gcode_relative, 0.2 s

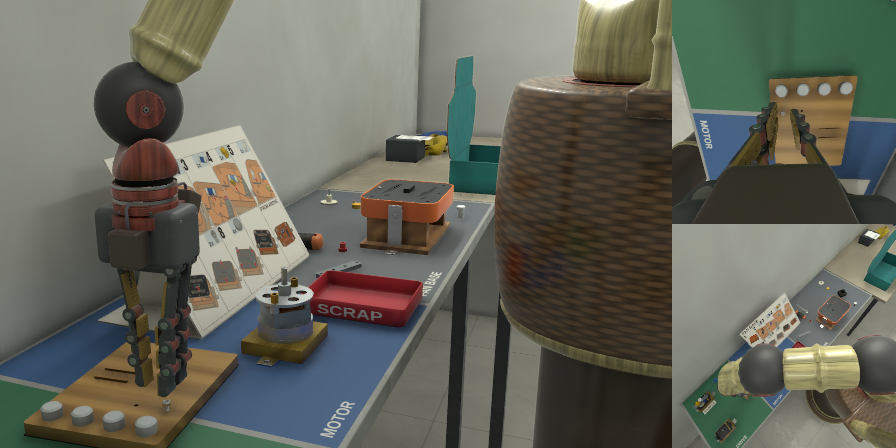R 408 527 71, 0 1 -100, 96 27 1, 20. Base. Camera -88 995 414, 49 -83 -27, -86 -51 0

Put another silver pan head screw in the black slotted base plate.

G91 G1 X1.1 Y-1.1 Z-0.1
